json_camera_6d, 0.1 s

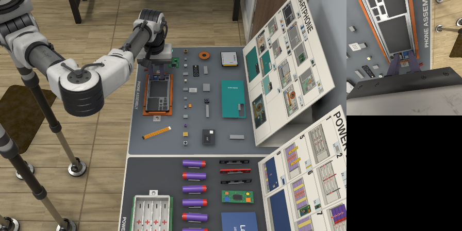R -56 -137 1262, 4 62 78, -100 1 4, 24. Base. Camera 936, -4 -61 -79
{"arm": {"position": [-0.056, -0.137, 1.262], "rotation": [-0.021, 0.784, -0.621, -0.999, 0.006, 0.041], "gripper": 0.024}, "base": [0.000, 0.000, 0.000]}

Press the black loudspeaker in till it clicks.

{"arm": {"position": [-0.056, -0.133, 1.267], "rotation": [-0.020, 0.784, -0.620, -0.999, 0.006, 0.040], "gripper": 0.024}, "base": [0.000, 0.000, 0.000]}
